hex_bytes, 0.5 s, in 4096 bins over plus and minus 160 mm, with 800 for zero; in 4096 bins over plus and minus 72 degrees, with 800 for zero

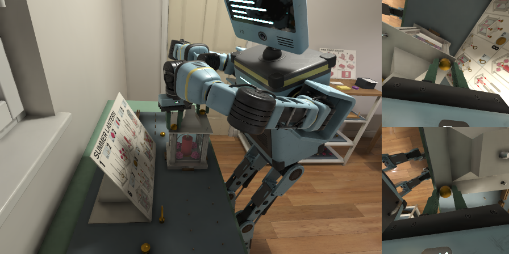R 88 440 886, 0 100 0, -98 0 -20, 31. L -28 439 741, 0 100 0, -93 0 -36, 31. Base. Camera 1514, 4 51 86, 100 -8 0

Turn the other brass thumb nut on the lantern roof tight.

8008008007FE807E84DD1801800800807801E83DCE800800800
